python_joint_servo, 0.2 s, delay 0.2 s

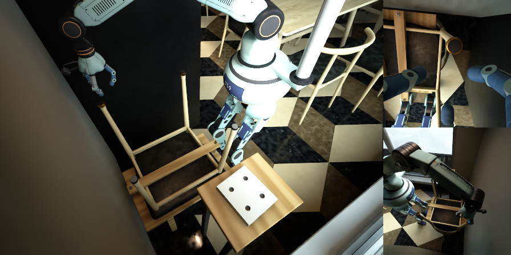R joints 16 49 60 2 65 97, 619 -178 190, 1 0 -100, -41 -91 -1, 59, tips 0 -37 146, 33 19 147, -33 20 146. Torso joints 300. Base. Camera 619 564 740, -29 -53 -79, -86 51 -2
arm.servo_j([0.279, 0.859, 1.044, 0.038, 1.127, 1.695])
arm.gripper.move(0.059)
arm.move_thumb(0.000, -0.037, 0.146)
arm.move_index(0.033, 0.019, 0.147)
arm.move_middle(-0.033, 0.020, 0.146)
torso.move(0.300)
base.move(0.000, 0.000, 0.000)

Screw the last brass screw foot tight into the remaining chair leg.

arm.servo_j([0.279, 0.788, 1.175, 0.039, 1.072, 1.693])
arm.move_index(0.033, 0.018, 0.147)
arm.move_middle(-0.032, 0.019, 0.146)
